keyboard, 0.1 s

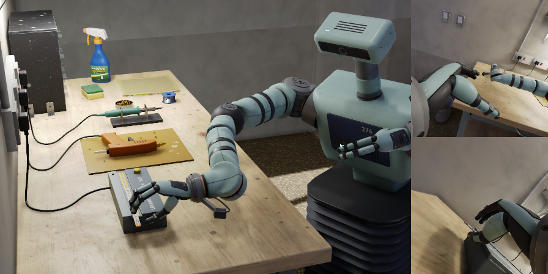R -144 613 1065, -72 66 -20, -64 -75 -18, 30, tips 13 18 104, 18 61 105, 4 61 105. L 313 487 1125, -69 46 56, 66 9 74, 81, tips 13 10 103, 18 -89 104, 3 -89 105. Camera 1551, -1 38 93, 100 1 0

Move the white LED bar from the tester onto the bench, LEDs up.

R> a3 f2 s1 x1
